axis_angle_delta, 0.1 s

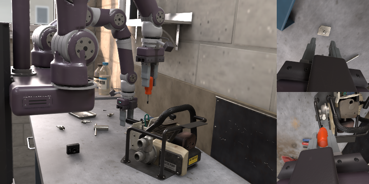R 343 -116 1213, 0 0 -100, 93 36 0, 25. L 436 254 949, -1 -1 -100, -93 -36 1, 37. Base. Camera -171 -1049 1394, 44 87 -20, 89 -44 5

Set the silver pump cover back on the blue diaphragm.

right position: 0.0 0.0 0.0; gripper: 0.0
left position: -0.1 0.2 -0.2; rotation: 0.80 -0.60 -0.02 0.4
base: 0.0 0.0 0.0
